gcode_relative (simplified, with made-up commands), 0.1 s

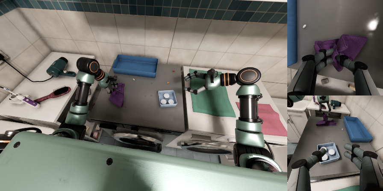R 517 -172 1034, 17 83 -53, 98 -8 19, 46, tips 0 -32 145, 12 30 147, -12 30 147. L 494 259 934, 20 -21 -96, -98 -4 -20, 0, tips 0 7 142, 12 -10 144, -12 -9 145. Base. Head 9 57. Camera 122 10 1482, 53 8 -84, 15 -99 0

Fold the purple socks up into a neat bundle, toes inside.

T1 G91 G1 X0.0 Y0.0 Z0.0 A0.0 B0.0 C0.0 S46.1
T2 G91 G1 X6.5 Y-1.3 Z-9.8 A0.9 B1.5 C1.5 S0.0
